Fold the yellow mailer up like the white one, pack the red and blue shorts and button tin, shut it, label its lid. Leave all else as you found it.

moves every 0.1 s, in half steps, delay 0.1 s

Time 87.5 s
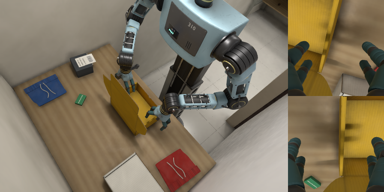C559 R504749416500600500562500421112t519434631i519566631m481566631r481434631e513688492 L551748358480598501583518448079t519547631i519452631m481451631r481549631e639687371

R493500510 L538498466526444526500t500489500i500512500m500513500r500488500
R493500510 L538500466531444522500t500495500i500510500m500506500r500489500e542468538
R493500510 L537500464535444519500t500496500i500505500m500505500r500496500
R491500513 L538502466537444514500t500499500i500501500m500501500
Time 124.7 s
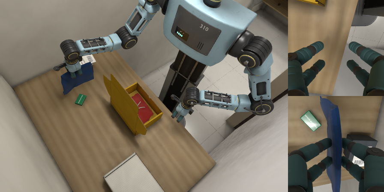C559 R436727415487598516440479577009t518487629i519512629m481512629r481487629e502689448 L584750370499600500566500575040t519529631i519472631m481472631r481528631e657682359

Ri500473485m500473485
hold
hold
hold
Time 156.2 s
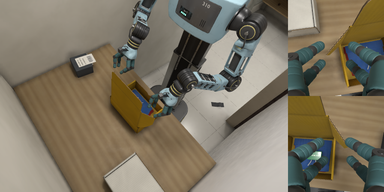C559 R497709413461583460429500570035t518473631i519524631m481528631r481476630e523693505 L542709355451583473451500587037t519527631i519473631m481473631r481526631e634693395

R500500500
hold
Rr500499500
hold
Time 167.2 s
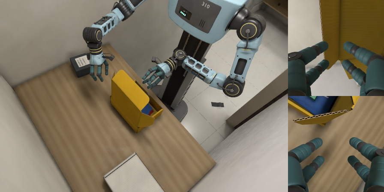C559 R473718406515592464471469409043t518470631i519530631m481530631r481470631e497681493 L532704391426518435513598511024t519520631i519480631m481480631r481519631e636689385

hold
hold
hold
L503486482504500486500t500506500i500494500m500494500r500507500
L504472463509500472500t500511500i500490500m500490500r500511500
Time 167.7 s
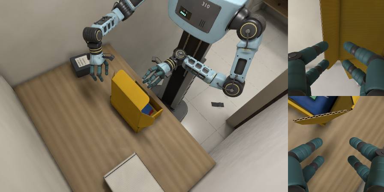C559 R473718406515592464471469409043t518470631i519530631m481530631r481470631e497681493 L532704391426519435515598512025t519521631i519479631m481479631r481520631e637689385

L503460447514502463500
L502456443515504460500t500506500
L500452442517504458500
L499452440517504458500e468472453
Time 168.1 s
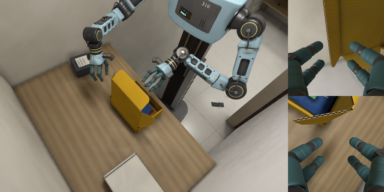C559 R473718405515592464471469409043t518470631i519530631m481530631r481470631e497681493 L532698381432541439537591519044t519530631i519470631m481470631r481530631e636686379

L496450437517504459500
L494450431519506459500
L492448423522508460500
L492448415522510462500
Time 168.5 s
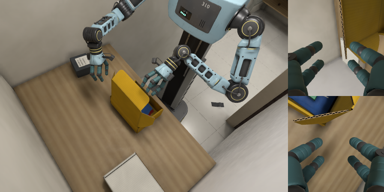C559 R473718406515592464471469409043t518470631i519530631m481530631r481470631e497682493 L531690370443562447558577527044t519530631i519470631m481470631r481530631e629680371

L493452404525514465500
L494462395527516471500
L498486392530522481500
L501516396530528489500
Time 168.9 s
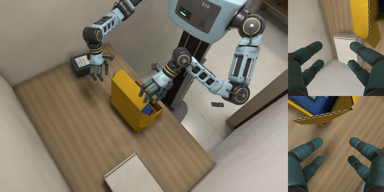C559 R472718405515592464471469409043t518470631i519530631m481530631r481470631e497682493 L529684350452580465575558531044t519530631i519470631m481470631r481530631e625672363

L507550410530532495500
L511576430530532497500
L514594454530532495500
L512602471529532492500
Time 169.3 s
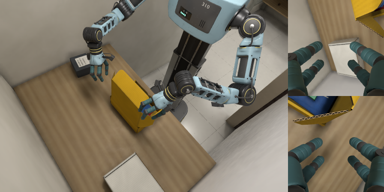C559 R473718405515592464471469409043t518470631i519530631m481530631r481470631e497682493 L530695340450585487581552526044t519530631i519470631m481470631r481530631e630671361

L508600485527530486500
L504594493528528481500
L502584499527526478500
R504500501500498500500 L501576504526524476500
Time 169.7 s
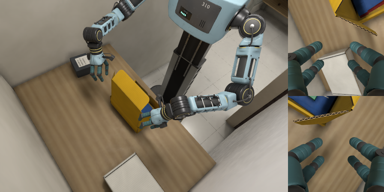C559 R473718405515592464471469409043t518470631i519530631m481530631r481470631e497682493 L531711338458590510590540519044t519530631i519470631m481470631r481530631e625671362

R519506501503492495500 L502558520520522477500
R535514500505486490500 L504538536516520483500
R549514502505486490500 L508520550512516490500
R556510505502490493500 L514510554507512496500
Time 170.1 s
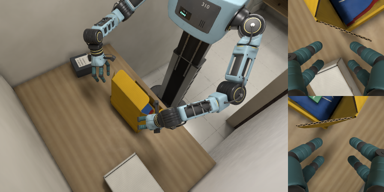C559 R477720405521592467475473407043t518470631i519530631m481530631r481470631e498682492 L532720343470592525595528512044t519530631i519470631m481470631r481530631e618670363

R560508505497492497500 L515508558504510501500
R564510504494492500500 L514510561502508506500
R563514502489494505500 L512514561497506511500
R561518503486496510500 L509518560490502515500
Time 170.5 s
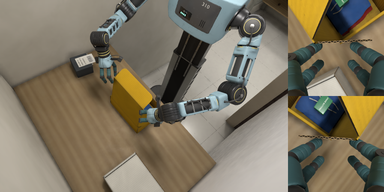C559 R487722406522591466480470407044t518470631i519530631m481530631r481470631e501684495 L534722352470591527595530507045t518531631i519470631m481470631r481530631e622674365

R559520501486498515500t501500500 L509520558486502517500
R553520503486500515500 L509520554486500517500t500498500
R538514501489500512500 L507516540491500513500
hold
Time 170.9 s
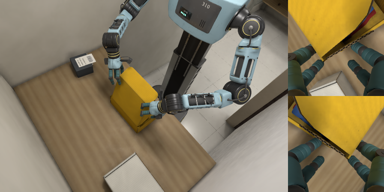C559 R496725406515590459483461409046t519469631i519531631m481530631r481470631e507687502 L535725361461590520592539504046t518532631i519469631m481470631r481530631e631678368

Lt501497500
Lt501497500
R500502500t500502500 Lt501496500
Li500501500
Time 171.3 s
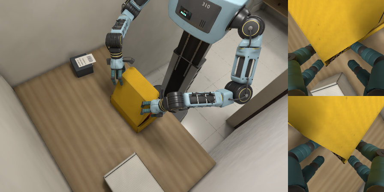C559 R496725406514590458484460410046t519469631i519531631m481530631r481470631e507687502 L535725362460590520592540504045t519531631i519469631m481470631r481530631e631678369

L501500502
R510506505495500506500 L507506508495500504500t500497500
R523516516489500514500t500502500i500499501 L517516522487500512500i500502501
R537526527481500520500 L529526535481498520500t499497500
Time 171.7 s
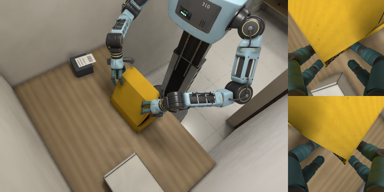C559 R497726406512589456485458411046t519469631i519531631m481530631r481470631e508687505 L536726362458589518591542502045t519530631i519469631m481470631r481530631e634679369

R543534533478500525500i500498500 L537534541478498525500t499497499
R544540535476502526500i500498500 L541540540477500528500
R541546534477502528500e561498572 L540546536477500528500
R538550530477500528500t500502500i500498500e565496566 L537550533477500528500i500503499
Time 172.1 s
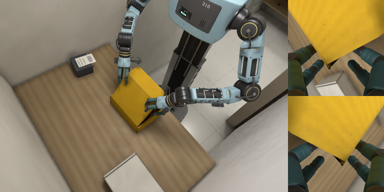C559 R504732412499583445492445417045t519470631i519530631m481530631r481470631e516687518 L542732369445584506584555496044t518530631i519469632m481470631r481530631e648681375

R534554530477500528500 L532552530477500528500t500498500
R531556526476500526500 L528554525477500528500
R526556524478500525500 L525556522478500525500t501498500
R515536516i500498499 L518536511
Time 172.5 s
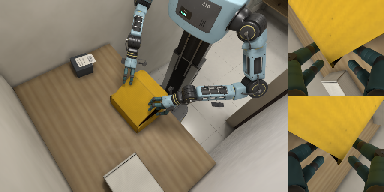C559 R509741416487574434501434425044t518470631i519530632m481530631r481470631e527686526 L547741373433574496574567489044t518530631i519470631m481470631r481530631e657682382

R496502509499500502500 L509502495498500501500
R482470503511502486500 L501468481509500487500
R471452500517502480500 L496450472517500480500
R465436500520500477500 L494434466520500477500
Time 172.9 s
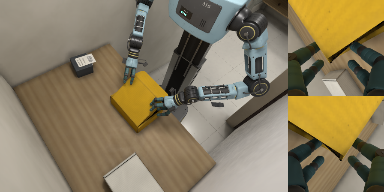C559 R507739417489576436499436424045t518470631i519531631m481530631r481470631e524685527 L548739371435576498576565490044t519530631i519470631m481470631r481530631e658680380

R454416501522500475500t500502499i500497500 L495416456522500475500i500503499
R441402505519502478500 L498402442519498480500t500499500
R428402509509506483500t500499500i500500501 L499402427515494487500t500501500i500499500
R418408512503510489500i500501500 L499410417509488495500t500502500
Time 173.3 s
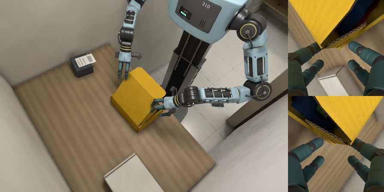C559 R498724417498583445490445417041t518472631i519528631m481530631r481470631e512682524 L547724362444583506583556498040t519528631i519472630m481470631r481530631e653674370

R412412511498514492500 L499414413508486500500
R428428511i500501500 L499428427505488503500
R456456507498508499500 L501454454
hold
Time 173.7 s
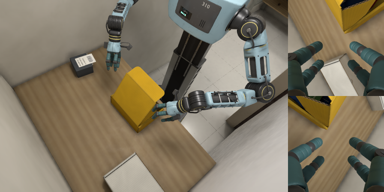C559 R486712419498583444483444419043t518470631i519530631m481530631r481470631e505678524 L547712349444583506583556505043t519530631i519470631m481470631r481530631e652670366

hold
R501498502500500500500
hold
R501500502
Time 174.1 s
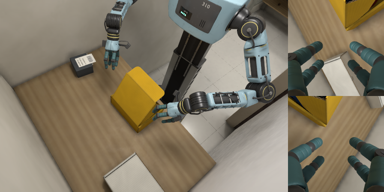C559 R485711419498583444483444419043t518470631i519530631m481530631r481470631e505678523 L547711349444582505583556506043t519530631i519470631m481470631r481530631e652670366

hold
hold
L501500502
R501500504 L499500502
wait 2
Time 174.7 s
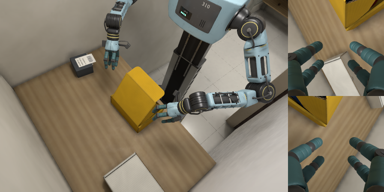C559 R485712419498583444483444419043t518470631i519530631m481530631r481470631e505678524 L546712349444582505583556506043t519530631i519470631m481470631r481530631e651670366

hold
hold
R488528487513504509500 L491490519496486493500t500506500i500494500m500494500r500506500
R473558472523508514500 L479480542492472486500
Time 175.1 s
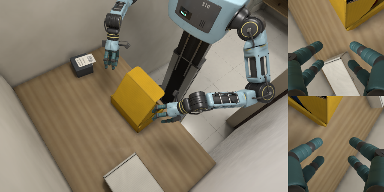C559 R485713419497583445483445418044t518470631i519530631m481530631r481470631e504678523 L546711349444583504583555507045t519531631i519470631m481469631r481531631e651670366

R458588458528514511500 L465470565489460484500
R455604453525516501500 L457464575488456489500
R460610456523516485500 L456462590489456497500
R469612459519514473500 L458462604489456505500
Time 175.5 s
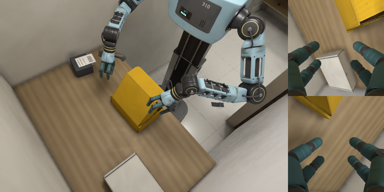C559 R477729411492591459477458412044t518470631i519530631m481530631r481470631e503683508 L540706360452587486583550523055t519536631i519465631m481464631r481535631e641676367

R478606469521510467500 L462464618489456514500
R486600475521502465500 L466468627491456519500
R495588483521490465500 L470474632490460524500
R499580488519480465500 L474480633487464527500e433544570
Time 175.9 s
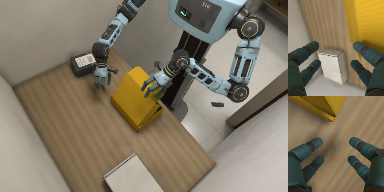C559 R474747407510595471468476408044t518470631i519530631m481530631r481470631e502685491 L533701381450581469570559540055t519536631i519465631m481464631r481536631e629684376

R500566494514472469500 L476486626484468530500e439536570
R507560494509470472500 L481494614482470530500e449530567
R527564484503476482500 L490512578487480520500
R546570472 L498530542
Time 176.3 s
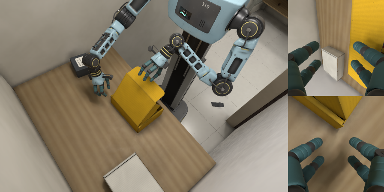C559 R475759405530593480480486403044t518470631i519530631m481530631r481470631e500681475 L529700400445569452552573545055t519536631i519465631m481464631r481536631e620690388

R553558476 L506542515500498500500
R546536486 L512546505503500497500
R529514498 L517548509508500493500
L520556517510500491500
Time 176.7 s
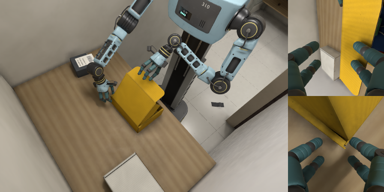C559 R483767402531593481482486403044t518470631i519530631m481530631r481470631e504682469 L530707402446570452552572546055t519536631i519465631m481464631r481536631e622691390

L521568521513502486500
R501498504 L520580519514502483500
L519596513517500480500e515504508
L512606507519500480500e508502506
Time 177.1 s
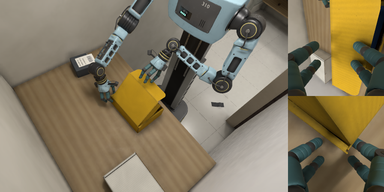C559 R483767402531593481482486403044t518470631i519530631m481530631r481470631e504682470 L534720405453578458558563551055t519536631i519465631m481464631r481535631e625692392

L504598501519500480500r500501500
L496582493518500482500t499501500
L490560488514500485500
L485546484511500488500
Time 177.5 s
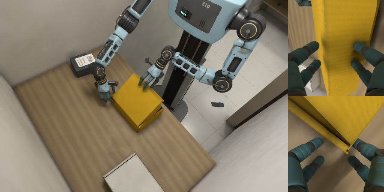C559 R483767402531593481482486403044t518470631i519530631m481530631r481470631e504682470 L533736405463587467565549558056t518537631i519465631m481464631r481537631e625693393

L483536484509502489500
L485534484509500489500t500499501
L489534491505500494500
L494536495500500500500t500498501
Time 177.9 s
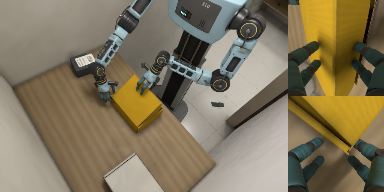C559 R483767402531593481482486403045t518470631i519531631m481530631r481470631e504682470 L531742403468590472568543560057t518538631i519465631m481464631r481537631e621692393

L502538499494500508500i500502500m500502500r500498500
L507536504491500511500t501495499i500507499m500507499r500493499
L513536509487500514500t501494499i500509499m500509499r500490499
Ri500498499 L514532511486500517500t500493499i500509499m500509499
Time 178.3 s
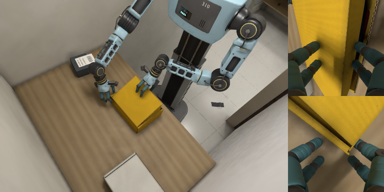C559 R483767402531593481482486403045t518470631i519531631m481530631r481470631e504682470 L532748403464588468566548558053t519536631i519467631m481467631r481535631e623693395

L512524511489500514500t500495500i500507500m500507500r500493500
Lt500498500i500505500m500505500r500496500
L506504505t500499500i500504500m500503500r500498500
Lt500500499i500503500m500503500r500499500
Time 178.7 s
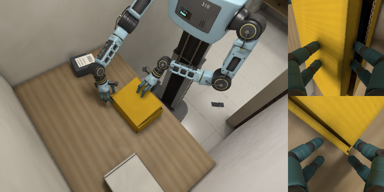C559 R483767402531593481482486403044t518470631i519530631m481530631r481470631e504682470 L533751404459584464563554556053t518535631i519466631m481466631r481534631e626694396

Ri500499500 Li500503500m500502500r500499500
Lt500499500i500502500r500499500
Lt500500501r500499500
Lm500502500
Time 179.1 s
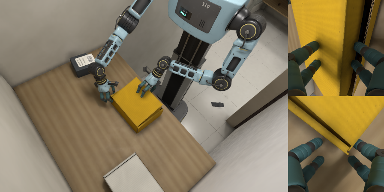C559 R483767402531593481482486403044t518470631i519530631m481530631r481470631e504682470 L533751404459584464563554556056t518536631i519465631m481464631r481536631e626694396

R504496501 Lr500499500
Lm500503500
Lt500497499i500505499m500505499r500497500
Ri500498500 Li500507499m500506499r500496500
Lm500506499r500495500
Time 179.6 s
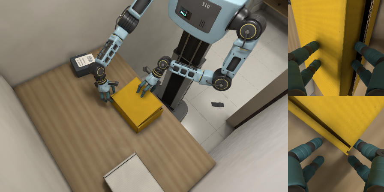C559 R483767402531593481482486403044t518470631i519531631m481530631r481470631e504682470 L533751404459584464563554556055t518537631i519465631m481465631r481536631e626694396

Ri500498501 Li500504500m500504500r500496500
Lt500498500m500503500r500497500
L502500501i500502500m500502500r500498500
Ri500498500 L504498501505502494500t500499500
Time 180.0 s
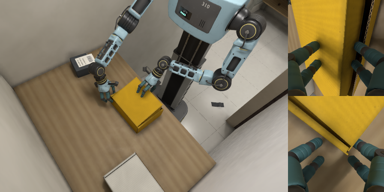C559 R483767402531593481482486403044t518470631i519530632m481530631r481470631e504682470 L533751404459584464563554556055t518537631i519466631m481465631r481536631e626694396

L504494501511502488500m500502500r500499500
L504492501516502483500i500502500e481494487
Ri500498499 L504492501519502478500i500503500r500497500
L504496501522500475500t500496500i500508499m500507499r500493499
